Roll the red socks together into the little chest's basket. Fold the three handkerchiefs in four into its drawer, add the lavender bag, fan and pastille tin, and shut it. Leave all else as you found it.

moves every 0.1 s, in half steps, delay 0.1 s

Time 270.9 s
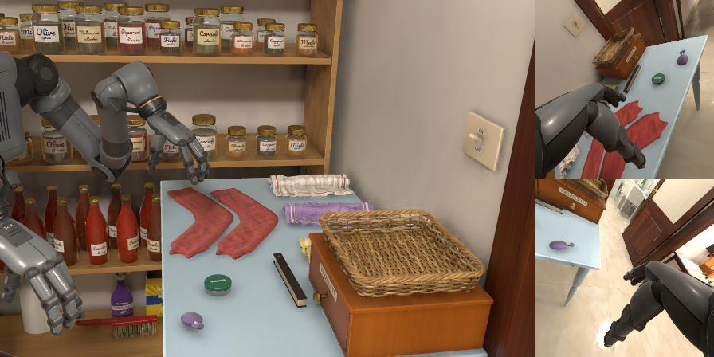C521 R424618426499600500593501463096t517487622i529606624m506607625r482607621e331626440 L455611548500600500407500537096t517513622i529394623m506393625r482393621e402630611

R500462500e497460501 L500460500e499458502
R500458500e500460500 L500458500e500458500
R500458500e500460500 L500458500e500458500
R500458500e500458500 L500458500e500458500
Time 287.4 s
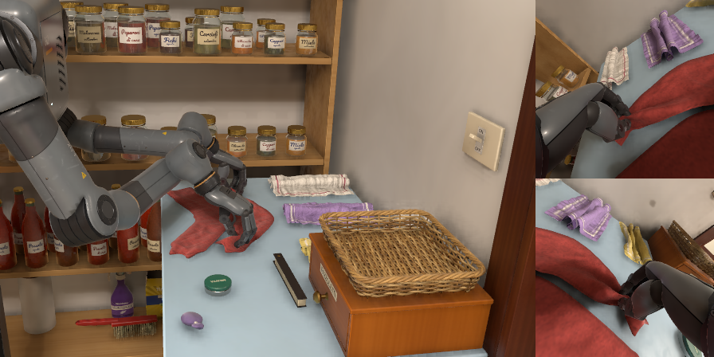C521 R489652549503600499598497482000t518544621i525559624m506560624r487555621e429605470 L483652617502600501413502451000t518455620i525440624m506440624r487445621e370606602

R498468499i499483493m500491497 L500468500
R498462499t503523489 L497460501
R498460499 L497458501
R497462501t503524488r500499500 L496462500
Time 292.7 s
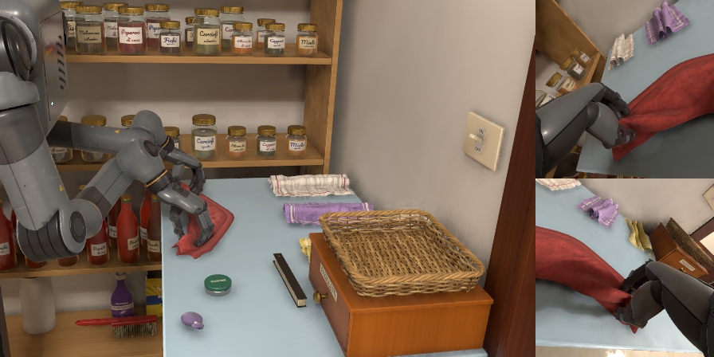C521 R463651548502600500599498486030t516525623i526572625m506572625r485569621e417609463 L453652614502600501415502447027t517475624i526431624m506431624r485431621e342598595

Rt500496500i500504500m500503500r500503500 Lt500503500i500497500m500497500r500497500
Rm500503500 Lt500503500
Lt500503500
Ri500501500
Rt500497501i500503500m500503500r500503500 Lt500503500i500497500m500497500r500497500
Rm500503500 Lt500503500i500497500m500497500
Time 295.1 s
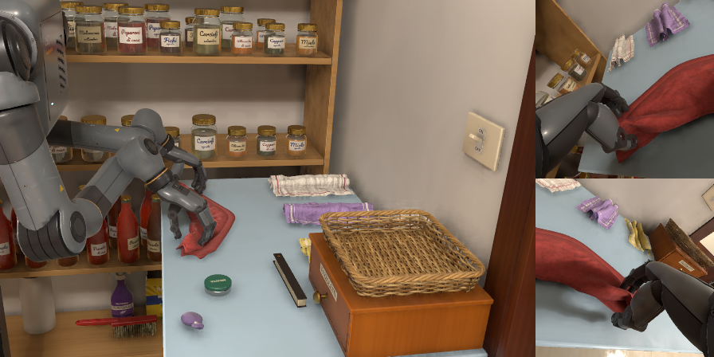C521 R463650548502600500599498486046t517515623i526578625m506578624r485578621e417609463 L453650614502600501415503447047t516485623i526422624m506422624r485421621e342598596

R500470500 L500470500
R499472497m500501500r500501500 L500468500t500501500i500499500r500499500
R499478497 L500472500
R501484498500498500500i500501500m500501500r500501500 L500474500
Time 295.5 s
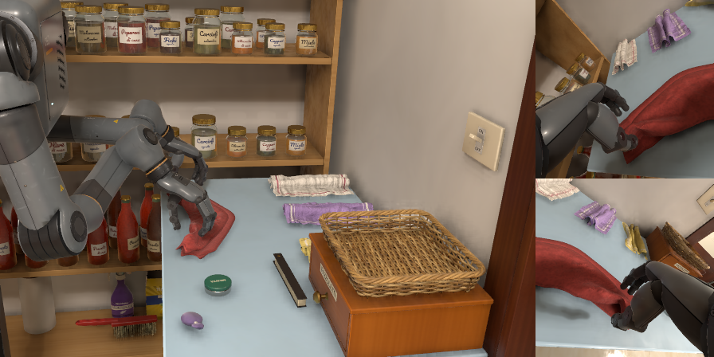C521 R463644548502600500599498486049t517514623i527579625m506579624r485579621e418609464 L453643614502600501415503447048t516485623i527421624m506421624r485421621e341597597

R501490498500496500500 L500478500500502500500
R501492498500494500500r500501500 L501478498500504500500
R500492496500490500500 L500480496500508500500
R501492494500484500500t500499500 L501478494501512498500
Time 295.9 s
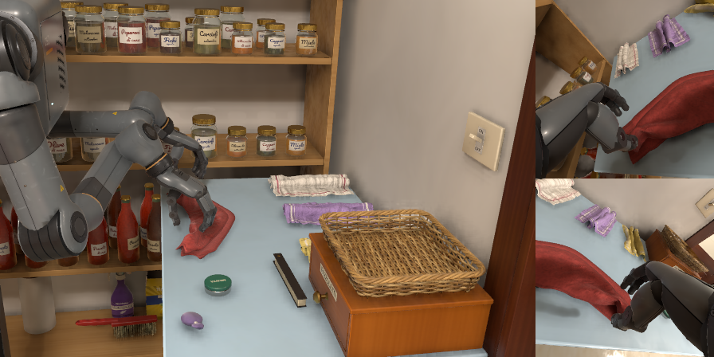C521 R463641547502600500599498488050t517514623i527580625m506580624r484580621e418609463 L453639614502600501415503448049t516486623i527420624m506421624r484420621e341597598

R501494492500480500500e517494472 L501480492501514498500
R501494492500478500500i500501500m500501500r500501500e518492469 L501480492501514498500
R502492490500474500500 L502480490500516500500
R500492489500472500500 L502480490500518500500
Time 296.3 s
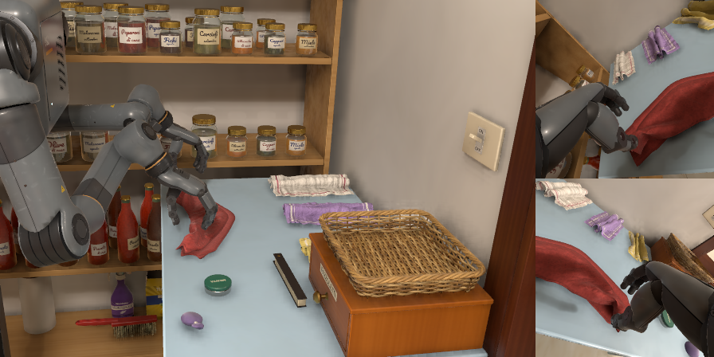C521 R463640546502600500600498503051t517513623i527580625m506580624r484581621e421608457 L454634613504600501410504456049t516486623i527420624m506421624r484420621e340595602

R500494489500470500500 L500480489501520498500
R501496487499468502500t500499500 L501482487499522497500
R502494486499466502500 L502482486499522497500e494476532
R501494487500466500500i500501500m500501500r500501500 L503482488501522498500e496476533
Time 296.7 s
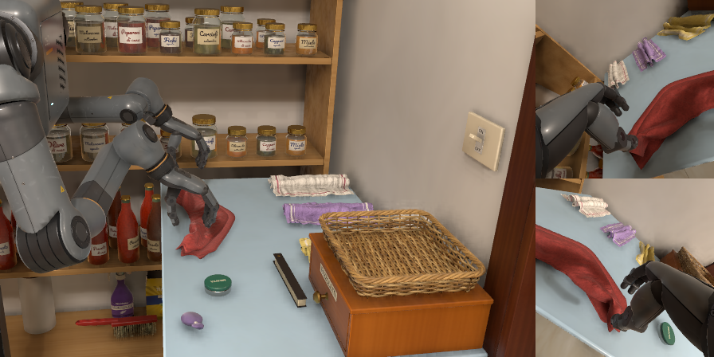C521 R463638543502600500597498526052t517513623i527581625m506581624r484581621e424605448 L454630610505600501405505470049t516486623i527420624m506421624r484420621e339591607

R503496488500464500500 L503482488501524498500
R504496486499462502500t500499500 L501484487499524497500
R502494486499462502500e527468455 L502486486499524497500
R502494486500462500500e528464458 L501486487501522498500
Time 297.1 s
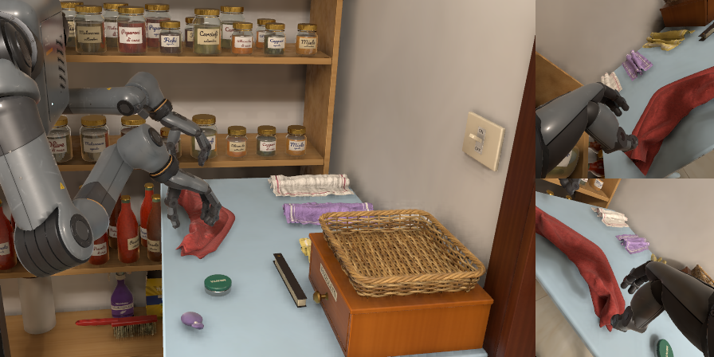C521 R464637541501600500586499551053t517512623i527582625m506582624r484582621e428600439 L455626607506600500401506488049t516486623i527420624m506421624r484420621e338586613

R502496486500464500500 L503486488501522498500
R504498486499464502500i500501500m500501500r500501500 L503488488500522500500
R504496486499464502500 L503488488499522497500
R503496488500466500500t500499500 L502490490499520497500
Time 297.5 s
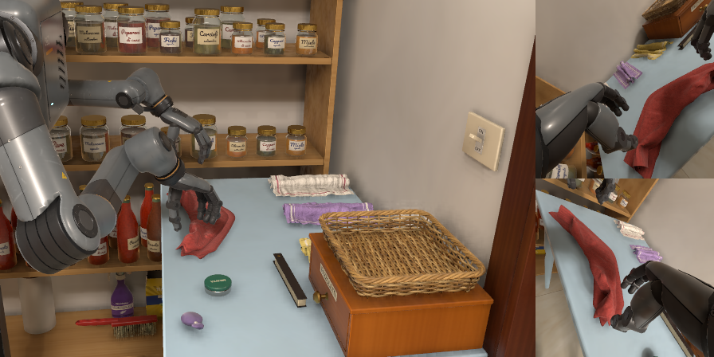C521 R464637538501600500569499573054t517512623i527582625m506582624r484582621e433593430 L455623605507600499400507504049t516486623i527420624m506421624r484420621e339581619

R501498487500468500500 L500492489500518500500
R501498487499468502500 L500492489500516500500
R502498490499472502500 L501494492501514498500
R504498491499474502500t500499500i500501500m500501500r500501500 L502496495501512498500
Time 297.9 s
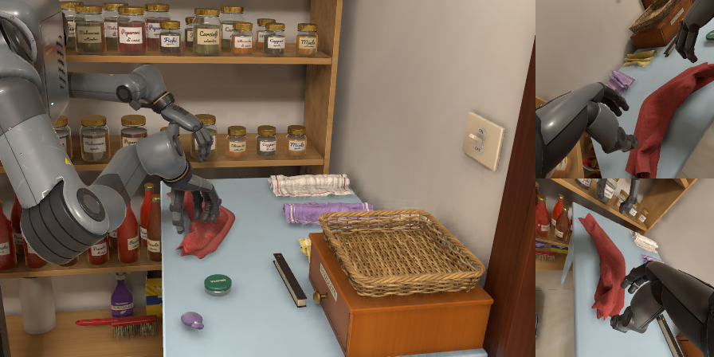C521 R464636535501600500548500588055t517511623i527583625m506583624r484583621e438585425 L456621602508600498402508518049t516486623i527420624m506421624r484420621e340577624

R501498492500476500500
R501498494500480500500
R502502505499508502500 L500504504500500500500
L501504503
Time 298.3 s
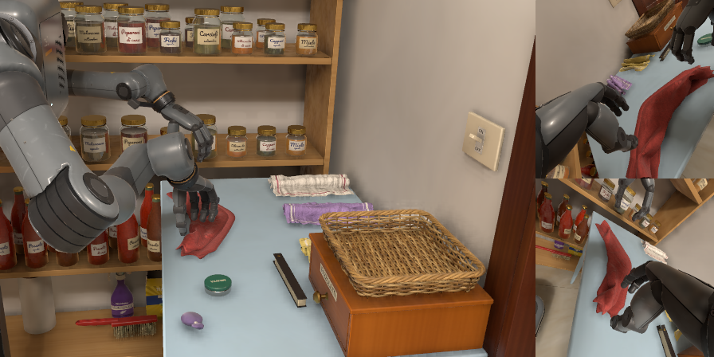C521 R464636533501600500531500595057t517510623i527583625m506583624r484584621e442579422 L456620601509600498403509523049t516486623i527420624m506421624r484420621e341576625

hold
hold
hold
L501502503500500500500e500506496
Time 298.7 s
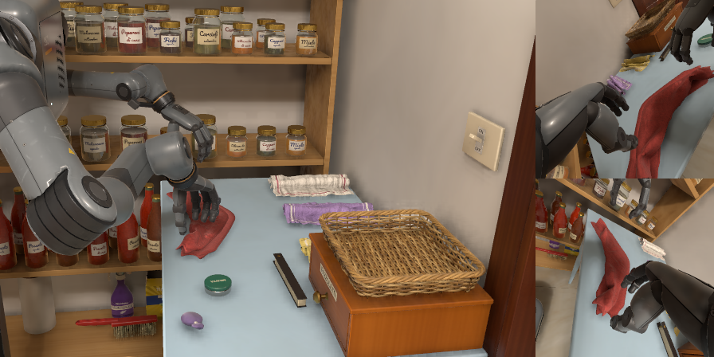C521 R464636534500600500538500593057t517510623i527583625m506584624r484584621e441581423 L456620601509600498403510523049t516486623i527420624m506421624r484420621e341576625

Le500512491
L502500501e499516487
Le500512489
R498500499 Le506444544
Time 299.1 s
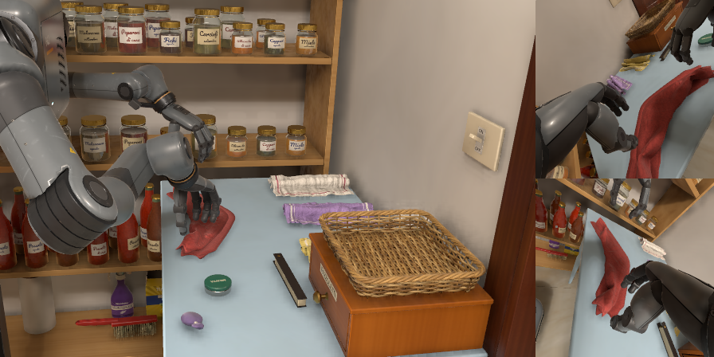C521 R465636534500600500538500592057t517510623i527583625m506584624r484584621e441581423 L457621601509600497403510523049t516486623i527420624m506421624r484420621e341578623

hold
L501502503500500500500
hold
hold
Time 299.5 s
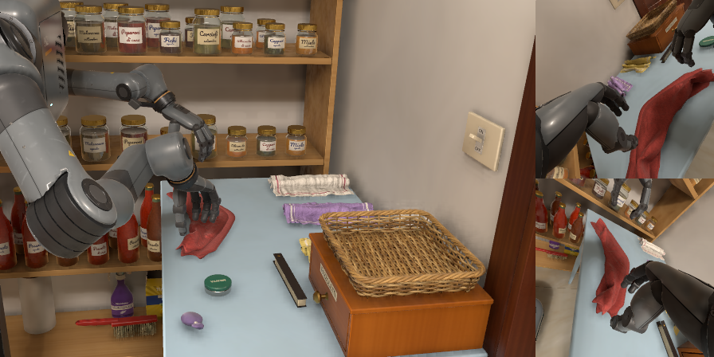C521 R465636533500600500538500592057t517510623i527583625m506584624r484584621e441581423 L457620599511599497403511522049t516486623i527420624m506420624r484420621e341575625

hold
hold
R499500506
L501504507500496500500
L505508509500492500500
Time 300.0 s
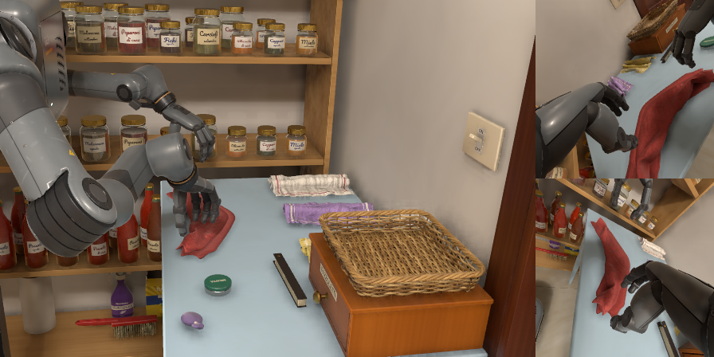C521 R465636533500600500538500592057t517510623i527583625m506584624r484584621e441581423 L457620599511599496403511522049t516486623i527420624m506420624r484420621e341576625

L509510509499486502500
L514510504499482502500
L517512501500480500500
L518516504502480501500
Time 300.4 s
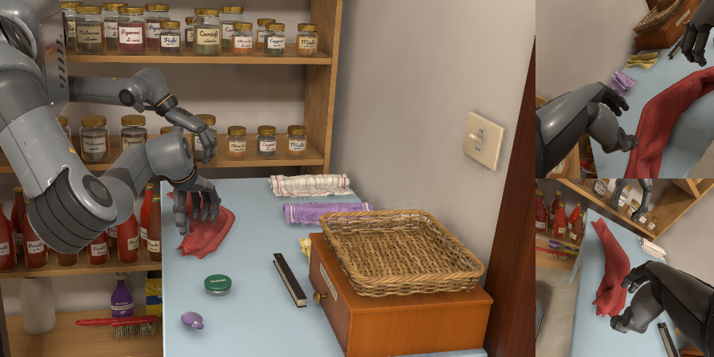C521 R465636534500600500538500592057t517510623i527583625m506584624r484584621e441581423 L459622601510599497401510512049t516486623i527420624m506420624r484420621e342580622

L518518508502478501500
L518518508500476500500
L519518506499476502500
L519516506501478503500
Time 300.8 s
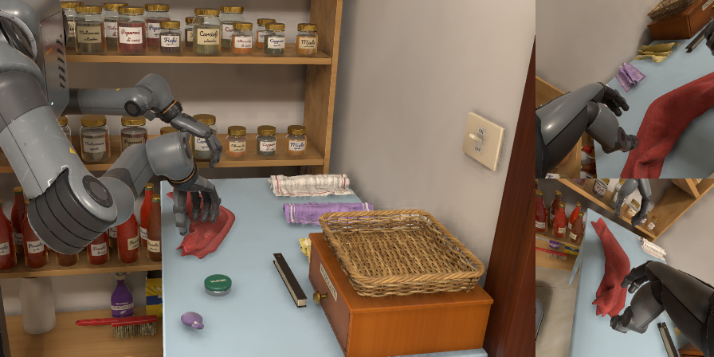C521 R465636534500600500538500592057t517510623i527583625m506584624r484584621e441581423 L463626603510599499401510496049t516486623i527420624m506420624r484420621e346588617

L517516505502480501500
L515514507502482501500
L511512505502486501500
L508508501500490500500
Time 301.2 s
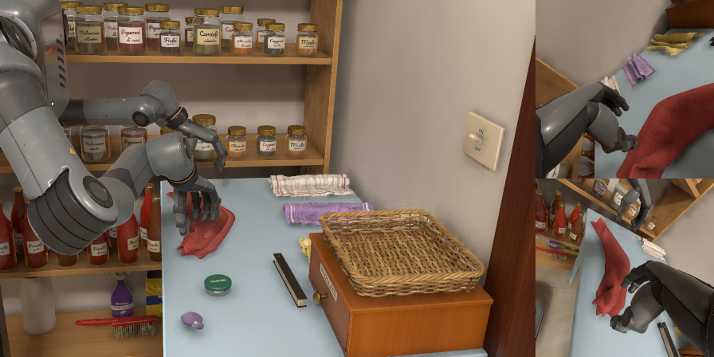C521 R465636534500600500538500592057t517510623i527583625m506584624r484584621e441581423 L467630604509600501402509480049t516486623i527420624m506420624r484420621e350595611

L504504500500494500500
hold
hold
hold
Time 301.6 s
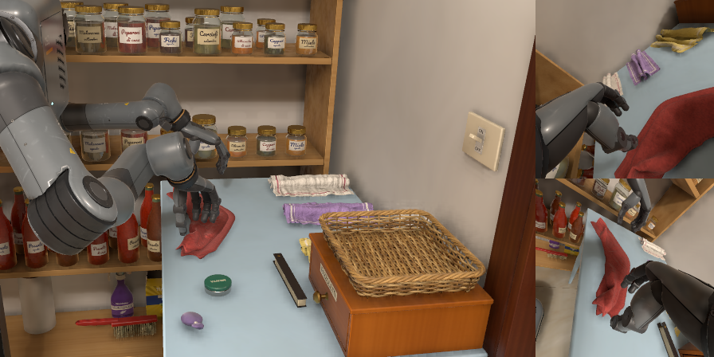C521 R465636534500600500538500592057t517510623i527583625m506584624r484584621e441581423 L468631604508600502403509475049t516486623i527420624m506420624r484420621e352597610

R500506504500494500500t500503500i500499500m500499500r500498500
R500512511501490498500t501508500i500496500m500498500r500497500
R499518517503486499500t500502500i500499500m500499500
R498522519503484499500t500510500i500494500m500497500r500496500
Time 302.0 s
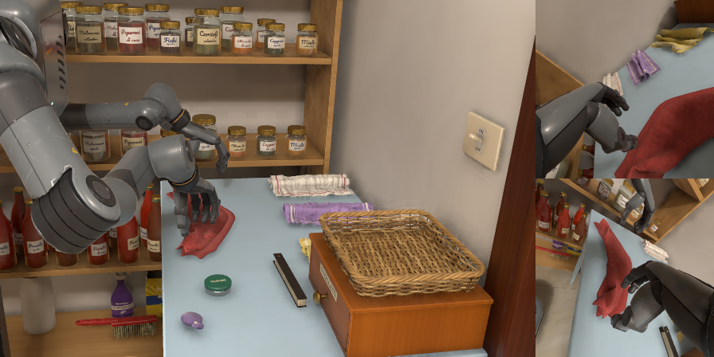C521 R464638536500600500533500594051t517514623i527581625m506582624r484582621e442581424 L468631604509600502403509476049t516486623i527420624m506420624r484420621e352597610

R499524517503482499500t499500500i500498500m500498500r500498500
R499526517503484499500t500503500i500497500m500499500r500496500
R500526515503488499500t501512498i499493499m500495499
R500524511500492500500t500499500i500499500m500499500r500498500
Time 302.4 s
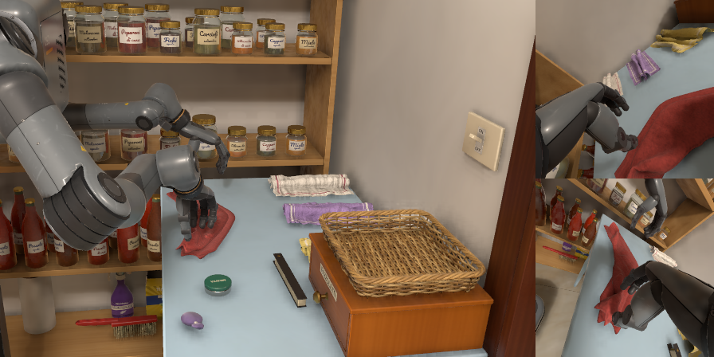C521 R464644540501600502522498598045t517518623i526578625m506581624r485578621e445581427 L468631604509600502403509476049t516486623i527420624m506420624r484420621e352597610

R498524504500496500500t500507500i500495500m500497500
R500524500t500493501i500502501
R501526498500500500500
R500524500
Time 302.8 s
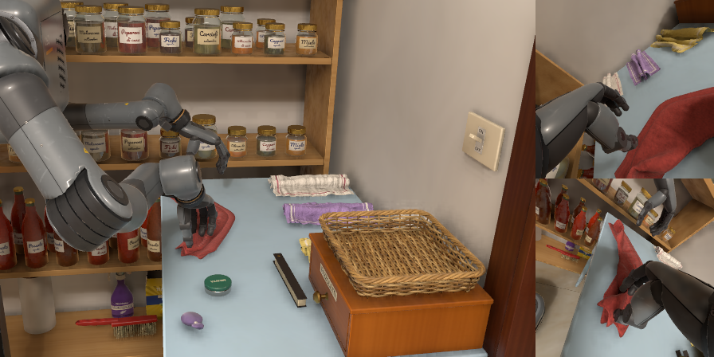C521 R464649541501600502519498598039t517521623i526575625m506577624r485577621e445583429 L468631604509600502403509476049t516486623i527420624m506420624r484420621e352597610

R500518500
R498512499
hold
Ri500501499
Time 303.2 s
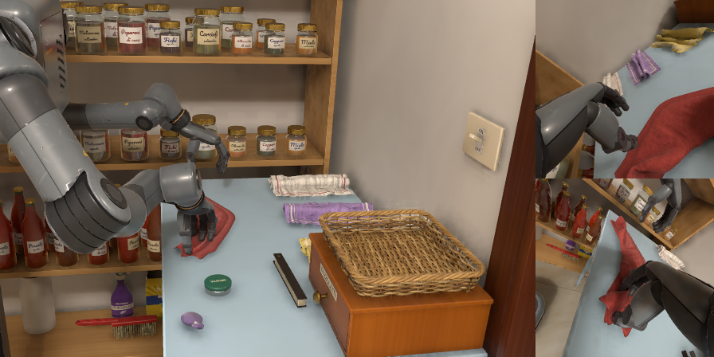C521 R464652541501600502519497598043t517517623i526576625m506577624r485577621e444584430 L468631604509600502403509476049t516486623i527420624m506420624r484420621e352597610

Rt500499500
R500504500
Rm500500501
Rt500499500
R501504498t500502500i500498500m500498500r500498500
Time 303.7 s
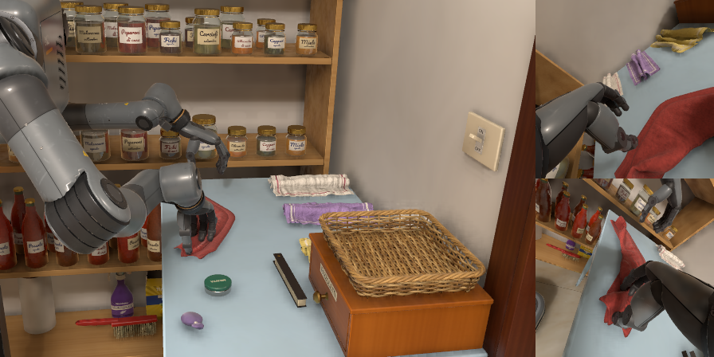C521 R464652541501600502519498598043t517517623i526577624m506577625r485577621e444584430 L468631604509600502403509476049t516486623i527420624m506420624r484420621e352597610

Rt500506499r501494500
Rt501516498i499492500m500496499
Rt502525494i499487498m500493498
Rt502526493i499485497m500491498r500497500
Rt502517495i499489497m500492499r500495500
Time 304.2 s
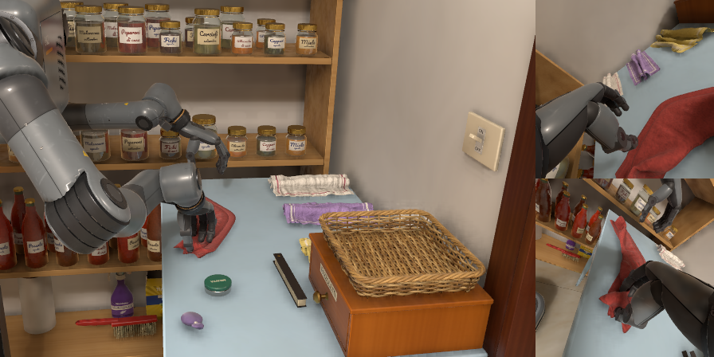C521 R464652541501600502519498598025t517530622i526570624m506573624r485571621e444584430 L468631604509600502403509476049t516486623i527420624m506420624r484420621e352597610

Rt500505499i500495499r501494500
Rt500498502i500498500r501494500
Rt500497502m500497500
Rr500496500
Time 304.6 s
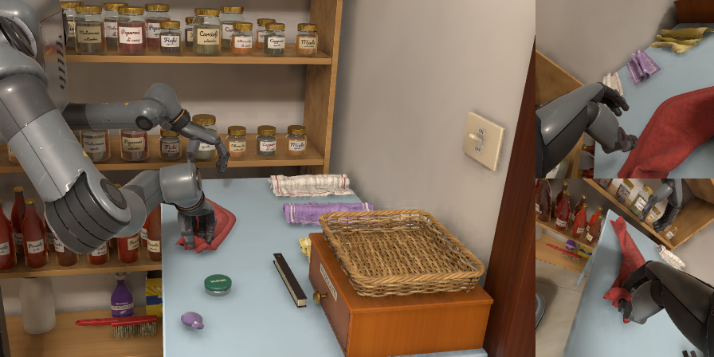C521 R464652541501600502519498598007t518541619i525563623m506567623r486565621e444585430 L468631604509600502403509476049t516486623i527420624m506420624r484420621e352597610

Ri500498500m500497500
Rt500507498i500494499m500495500
Rt501511496i499492498m500495499r500499500
Rt502519492i499488496m500492498r500498500
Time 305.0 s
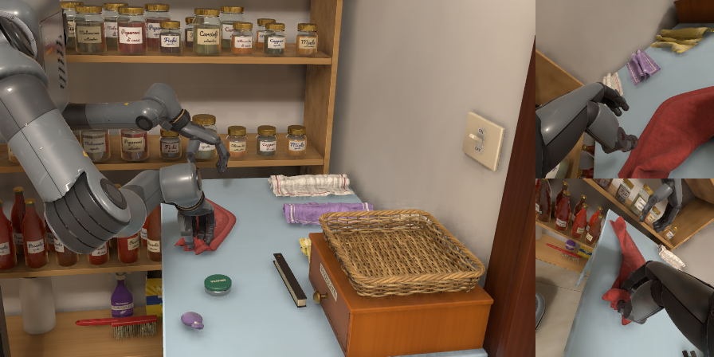C521 R464652541501600502519498598007t518539620i525561623m506564623r486562621e444585430 L468631604509600502403509476049t516486623i527420624m506420624r484420621e352597610

Rt502519492i499488496m500492498
Rt502519492i499487496r500498500
Rt502519491i499486495m500492497r500498500
Rt502520491i499485495r500497500
Rt503521490m500491497
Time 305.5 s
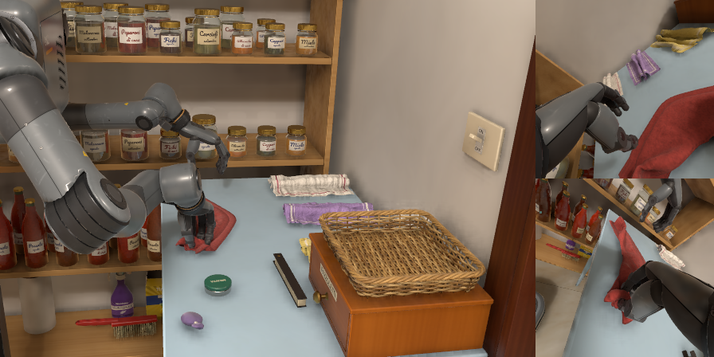C521 R464652541501600502519498598002t518542620i525560623m506561624r486559621e444584430 L468631604509600502403509476049t516486623i527420624m506420624r484420621e352597610

Rr500498500
Ri499484494m500491497r500498500
Rt503522490m500490497
Ri499483494
Rr500499500
Rt503523489m500490496r500499500
Ri499482493r500498500
hold
Rm500489496
hold
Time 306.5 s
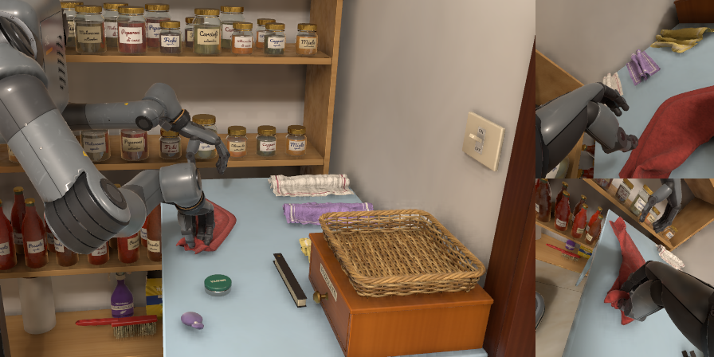C521 R464652541501600503519497598002t518542621i525560624m506560625r487554621e444584430 L468631604509600502403509476049t516486623i527420624m506420624r484420621e352597610

Rt503524488
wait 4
Rr500499500
hold
hold
R500498500497500501500
R499490502493500501500
R501484507488500501500
R502478510486500502500
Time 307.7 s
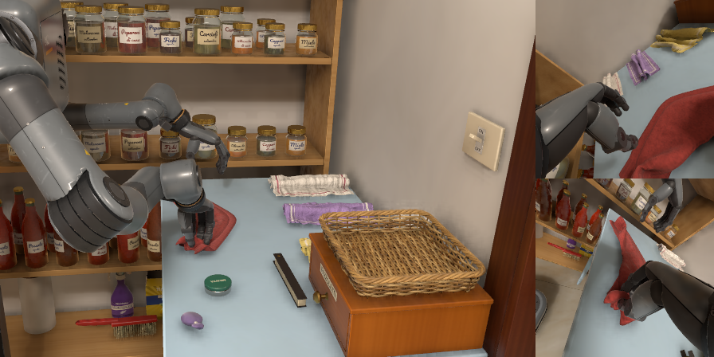C521 R464651541500600499519501598002t518542621i525560624m506560625r487554621e445584431 L468631604509600502403509476049t516486623i527420624m506420624r484420621e352597610

R501476512483500503500
R501476513482500505500
R502480516481500504500t503525488
R503486519479500504500i499482493
